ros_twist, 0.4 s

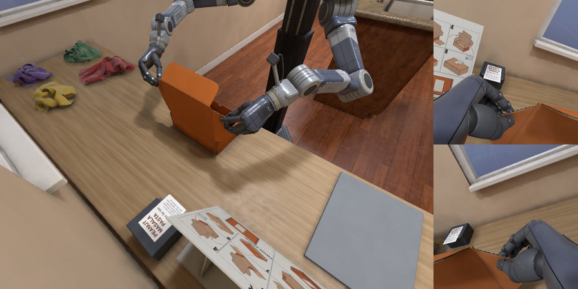R 686 -161 216, 26 78 -56, 95 -31 1, 0, tips 15 42 124, 20 53 125, 5 53 125, -13 53 122, -27 51 110. L 682 167 217, 28 -78 -56, -94 -33 -1, 0, tips 15 -40 124, 21 -52 125, 1 -52 125, -13 -52 122, -27 -49 109. Base. Camera 1012 433 638, -45 -42 -79, -66 75 -2

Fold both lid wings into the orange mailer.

right_twist: {linear: {x: -0.026, y: 0.012, z: -0.003}, angular: {x: 0.00, y: 0.00, z: -0.46}}
right_gripper: {position: 0.000}
right_thumb: {thumb_x: 0.000, thumb_y: 0.000, thumb_z: 0.000}
right_index: {index_x: 0.000, index_y: 0.000, index_z: 0.000}
right_middle: {middle_x: 0.000, middle_y: 0.000, middle_z: 0.000}
right_ring: {ring_x: 0.000, ring_y: 0.000, ring_z: 0.000}
right_little: {little_x: 0.000, little_y: 0.000, little_z: 0.000}
left_twist: {linear: {x: -0.025, y: -0.012, z: 0.000}, angular: {x: 0.00, y: 0.01, z: 0.47}}
left_gripper: {position: 0.000}
left_thumb: {thumb_x: 0.000, thumb_y: 0.000, thumb_z: 0.000}
left_index: {index_x: 0.000, index_y: 0.000, index_z: 0.000}
left_middle: {middle_x: 0.000, middle_y: 0.000, middle_z: 0.000}
left_ring: {ring_x: 0.000, ring_y: 0.000, ring_z: 0.000}
left_little: {little_x: 0.000, little_y: 0.000, little_z: 0.000}
cmd_vel: {linear: {x: 0.000, y: 0.000}, angular: {z: 0.000}}
